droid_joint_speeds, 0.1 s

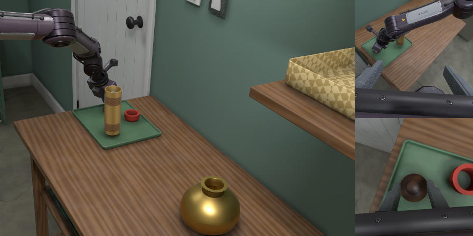R joints 85 16 -124 56 -35 -4 -50, 702 -139 52, 47 7 -88, 14 -99 0, 46. L joints 99 56 -62 125 -66 22 -68, 417 28 468, 20 -71 -68, -91 -39 13, 110. Torso joints 720. Base. Camera -323 -1287 837, 69 54 -48, 65 -75 10

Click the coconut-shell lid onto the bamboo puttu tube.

[0.00, 0.00, 0.00, 0.00, 0.00, 0.00, 0.00, 0.94, 0.00, 0.00, 0.00, 0.00, 0.00, 0.00, 0.00, 0.00, 0.000, 0.000, 0.000, 0.00]
